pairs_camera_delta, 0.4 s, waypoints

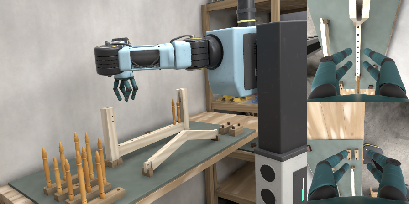R 501 -149 1544, 8 98 18, 72 6 -69, 43, tips 19 -30 131, 19 30 131, -19 30 131, -19 -30 131. L -118 -21 1267, 9 98 19, -72 -7 69, 25, tips 19 21 131, 19 -21 131, -19 -21 131, -19 20 131. Base. Camera 485, -8 -98 -18

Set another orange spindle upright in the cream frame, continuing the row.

R: position x=+0 y=+0 z=+0 grip=+1 thumb thumb_x=+0 thumb_y=+0 thumb_z=+0 index index_x=+0 index_y=+1 index_z=+0 middle middle_x=+0 middle_y=+1 middle_z=+0 ring ring_x=+0 ring_y=-1 ring_z=+0 | L: position x=-110 y=+19 z=-115 rotation rx=-0.5 ry=+0.0 rz=+0.2 grip=-1 index index_x=+0 index_y=+0 index_z=+0 middle middle_x=+0 middle_y=+0 middle_z=+0 ring ring_x=+0 ring_y=+0 ring_z=+0 | base forward=+0 left=+0 turn_left=+0.0
